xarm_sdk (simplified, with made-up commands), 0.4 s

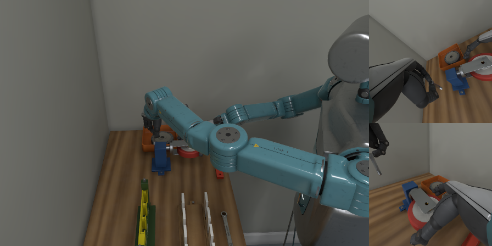R 556 -152 968, 36 54 -76, 82 -57 -2, 96, tips 16 -20 118, 21 114 119, 4 115 121. L 657 -34 1076, 0 0 -100, -73 69 0, 2, tips 18 -34 106, 18 -58 107, 7 -45 63. Base. Camera 245 847 1745, 27 -80 -54, -95 -32 0
right.set_servo_cartesian([556.0, -152.0, 967.6, -178.6, -40.2, 54.1])
right.set_gripper_position(850)
right.move_thumb(16.3, -20.5, 118.1)
right.move_index(21.3, 114.3, 119.5)
right.move_middle(4.1, 115.2, 120.6)
left.set_servo_cartesian([657.0, -34.1, 1075.9, -179.8, 0.2, -133.3])
left.set_gripper_position(19)
left.move_thumb(18.1, -34.2, 105.9)
left.move_index(18.4, -58.0, 107.5)
left.move_middle(6.7, -44.6, 62.9)
base.move(0.0, 0.0, 0.0)

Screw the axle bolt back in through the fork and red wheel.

right.set_servo_cartesian([549.5, -161.1, 982.4, -178.6, -40.2, 54.1])
right.set_gripper_position(847)
right.move_thumb(16.1, -20.6, 118.1)
right.move_index(21.2, 115.1, 119.4)
right.move_middle(4.2, 115.1, 120.8)
left.set_servo_cartesian([657.0, -34.1, 1076.1, -179.8, 0.2, -133.3])
left.set_gripper_position(0)
left.move_thumb(18.7, -38.5, 103.8)
left.move_index(19.3, -52.5, 104.6)
left.move_middle(6.7, -44.6, 62.8)
base.move(-0.1, 0.1, 0.0)
